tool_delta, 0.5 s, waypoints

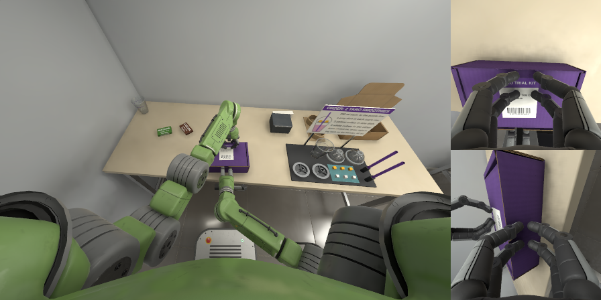R 5 720 330, 0 52 85, 0 85 -52, 6, tips 19 -11 146, 18 11 147, -18 11 147, -18 -11 147. L 18 679 478, 1 100 5, 100 -1 1, 22, tips 19 19 146, 18 -19 147, -18 -18 146, -18 17 146. Base. Head 0 57. Camera 774, 0 84 54, 100 0 0

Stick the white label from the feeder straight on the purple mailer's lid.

R500500501500500500501t500500500i500500500m500500500r500499500 L511481505500501500501i500499500m500495502r500504502 B500500500
